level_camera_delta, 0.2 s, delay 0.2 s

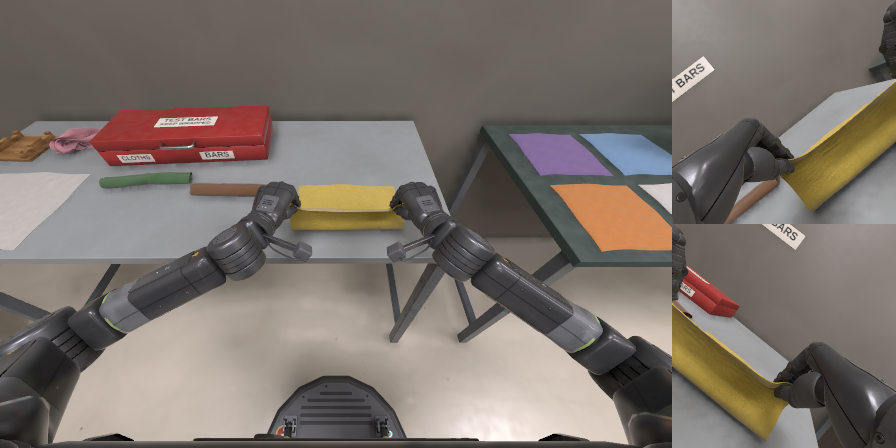R 145 435 418, -14 79 60, -18 -61 77, 0, tips 14 40 126, 22 50 126, 4 51 126, -13 47 122, -27 49 110. L -100 434 418, 14 79 59, -18 61 -77, 0, tips 15 -40 126, 22 -51 126, 3 -49 127, -12 -47 122, -28 -49 109. Base. Head 0 49. Camera 1397, 0 77 64, 100 0 0

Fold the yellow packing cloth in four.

R500490545475498494500t503527489i497487495m501492496l500500500 L500490545476502506500t502471488i498516493m502509495r500500499l501499500 B500500500
